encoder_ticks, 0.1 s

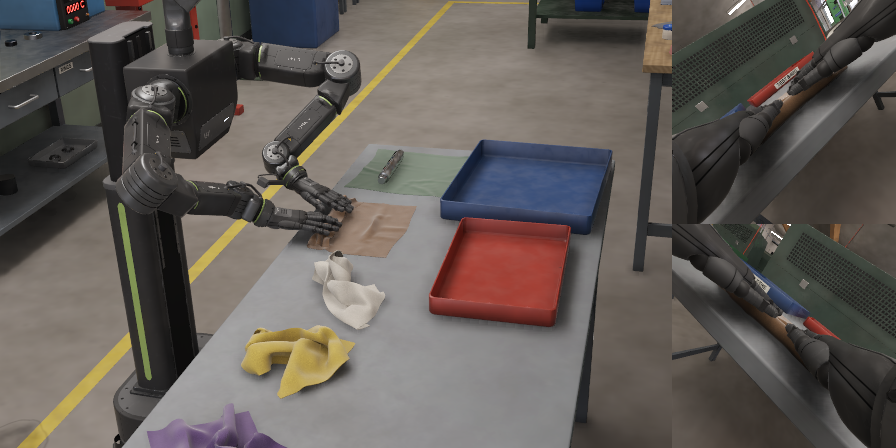R joints 75 68 -122 137 -19 -50 105, 401 -162 798, 30 22 -93, 90 26 35, 26, tips 47 87 62, 23 121 81, 3 130 83, -15 123 81, -33 104 71. L joints 87 11 -129 125 4 -81 128, 400 -57 799, 30 -24 -92, -89 27 -36, 27, tips 47 -87 63, 23 -124 77, 3 -129 86, -15 -122 82, -34 -105 70. Torso joints 656. Base. Camera 1103 -1980 1757, -30 86 -43, 95 30 -5
2896,2826,660,3612,1833,1474,3241,26,47,87,62,23,121,81,3,130,83,-15,123,81,-33,104,71,3037,2170,581,3467,2088,1125,3507,27,47,-87,63,23,-124,77,3,-129,86,-15,-122,82,-34,-105,70,656,0,0,2048

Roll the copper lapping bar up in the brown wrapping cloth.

2888,2836,654,3635,1820,1459,3238,26,47,87,62,23,121,81,3,130,84,-15,123,80,-33,103,72,3164,2045,466,3488,2153,1124,3695,25,47,-87,63,23,-123,78,3,-129,86,-15,-121,83,-33,-101,73,656,0,0,2048
